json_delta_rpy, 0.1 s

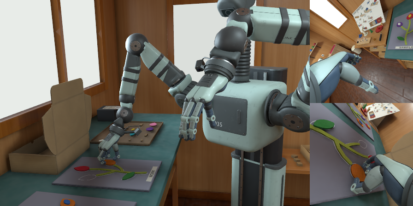R 376 -378 9, 1 -1 -100, 100 0 1, 22, tips 13 15 91, 14 62 92, 6 36 56, -8 36 49. L 504 165 291, 0 0 -100, -100 0 0, 81, tips 13 10 103, 18 -89 104, 3 -89 105, -11 -90 102. Base. Camera 971 526 475, -67 -71 -21, -72 69 -3

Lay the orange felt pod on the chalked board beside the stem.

{"right": {"grip": 0.08}}
